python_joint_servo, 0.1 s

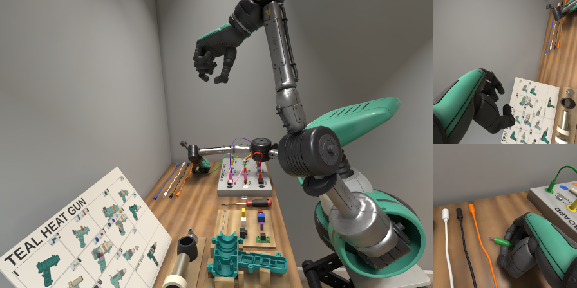R joints 116 47 -104 53 55 -98 145, 655 -562 -4, 37 -32 -87, -66 -75 -1, 2, tips 18 34 106, 18 58 107, 6 43 75, -10 40 66, -21 39 60. L joints 155 12 -43 44 68 -116 -14, 478 135 508, 34 20 -92, -72 68 -12, 13, tips 17 -27 107, 17 -66 107, 6 -44 75, -10 -40 66, -21 -39 59. Torso joints 121. Base. Camera 403 765 536, 10 -96 -27, -99 -9 -5
right.servo_j([2.032, 0.819, -1.822, 0.928, 0.966, -1.709, 2.525])
right.gripper.move(0.002)
right.move_thumb(0.018, 0.034, 0.106)
right.move_index(0.018, 0.058, 0.107)
right.move_middle(0.006, 0.043, 0.075)
right.move_ring(-0.010, 0.040, 0.066)
right.move_little(-0.021, 0.039, 0.060)
left.servo_j([2.714, 0.206, -0.751, 0.766, 1.183, -2.017, -0.251])
left.gripper.move(0.013)
left.move_thumb(0.017, -0.027, 0.107)
left.move_index(0.017, -0.066, 0.107)
left.move_middle(0.006, -0.044, 0.075)
left.move_ring(-0.010, -0.040, 0.066)
left.move_little(-0.021, -0.039, 0.059)
torso.move(0.121)
base.move(0.000, 0.000, 0.000)

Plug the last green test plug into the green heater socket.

right.servo_j([2.027, 0.814, -1.822, 0.919, 0.968, -1.702, 2.523])
right.gripper.move(0.000)
right.move_thumb(0.018, 0.040, 0.103)
right.move_index(0.019, 0.051, 0.104)
right.move_middle(0.006, 0.043, 0.072)
right.move_ring(-0.010, 0.040, 0.063)
right.move_little(-0.021, 0.039, 0.058)
left.servo_j([2.716, 0.203, -0.752, 0.758, 1.181, -2.015, -0.254])
left.move_index(0.017, -0.067, 0.107)
left.move_middle(0.006, -0.043, 0.075)
